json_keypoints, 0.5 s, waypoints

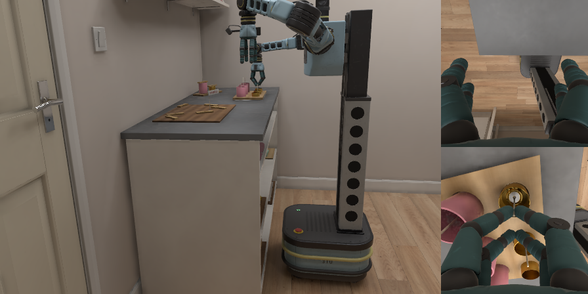R 408 -608 896, 0 0 -100, -98 20 0, 0, tips 18 -8 131, 19 7 131, -19 8 131, -19 -6 131. L 349 289 1095, 0 0 -100, 0 -100 0, 112, tips 19 66 131, 19 -66 131, -19 -66 131, -19 66 131. Base. Camera 151 1846 1171, 20 -94 -27, -98 -20 -4
{"right": {"points": [408.1, -608.0, 1016.3, 418.2, -609.5, 896.3, 398.6, -605.5, 896.3], "thumb": [18.5, -8.0, 131.1], "index": [18.6, 7.3, 131.1], "middle": [-18.6, 7.6, 131.1], "ring": [-18.6, -5.7, 131.3]}, "left": {"points": [349.7, 289.2, 1214.9, 349.4, 223.4, 1094.9, 349.4, 355.1, 1095.0], "thumb": [18.6, 66.1, 131.0], "index": [18.6, -66.1, 131.0], "middle": [-18.6, -66.1, 131.0], "ring": [-18.6, 66.1, 131.0]}, "base": [0.0, 0.0, 0.000]}

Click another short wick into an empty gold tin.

{"right": {"points": [407.8, -607.8, 1020.4, 417.8, -609.5, 900.4, 398.2, -605.6, 900.3], "thumb": [18.5, -3.4, 129.5], "index": [18.6, 1.4, 128.7], "middle": [-18.6, 4.6, 129.2], "ring": [-18.6, -1.5, 129.0]}, "left": {"points": [349.6, 289.3, 1214.9, 349.4, 223.4, 1094.9, 349.3, 355.1, 1094.9]}}
